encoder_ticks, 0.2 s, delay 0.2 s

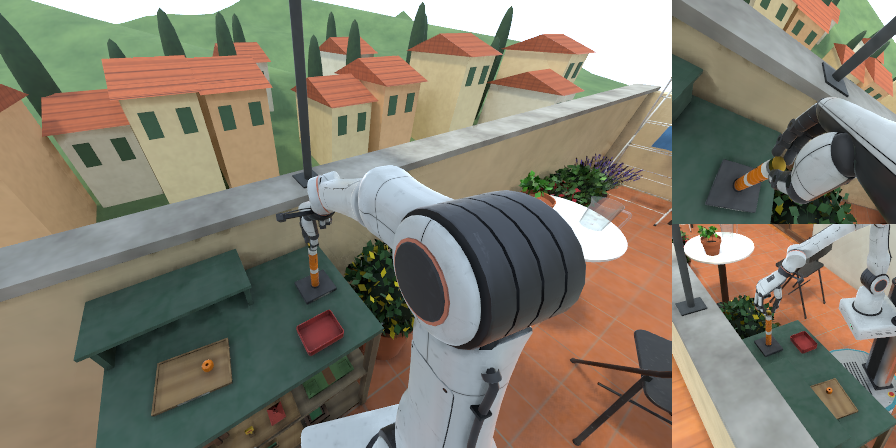R joints -8 6 112 -10 30 -5, 638 95 1006, -1 -1 -100, 99 11 -1, 18, tips 22 46 176, 34 86 178, 9 85 178, -15 60 80, -31 59 72. Torso joints 488. Base. Camera 26 140 1566, 77 -15 -62, -20 -98 0
1961,2111,3326,1936,2388,1996,18,22,46,176,34,86,178,9,85,178,-15,60,80,-31,59,72,488,0,0,2048

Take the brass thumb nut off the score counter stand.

2022,2134,3301,2250,2450,1473,3,23,60,172,32,78,176,9,78,175,-15,61,79,-30,59,73,488,0,0,2048
